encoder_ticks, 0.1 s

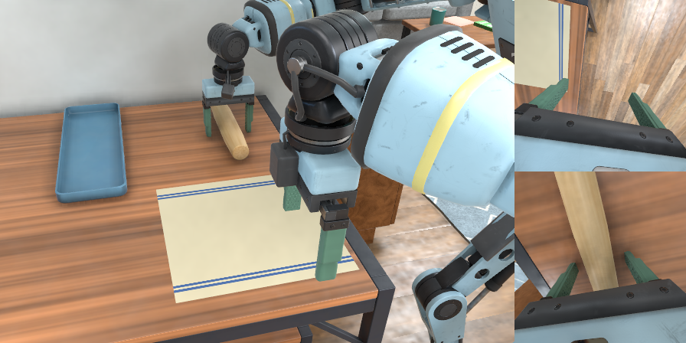R joints 80 59 -66 80 73 -78 106, 519 -457 16, 0 0 -100, 100 3 0, 85. L joints 111 32 -78 92 84 -98 59, 545 155 211, 0 0 -100, 0 100 0, 110. Torso joints 398. Base. Camera 712 556 572, -21 -81 -55, -97 24 3
2960,2720,1293,2953,2884,1160,3257,85,3308,2407,1159,3092,3009,927,2722,110,398,0,0,2048

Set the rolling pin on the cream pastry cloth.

2960,2720,1293,2953,2884,1160,3257,45,3308,2407,1159,3092,3009,927,2722,110,398,0,0,2048
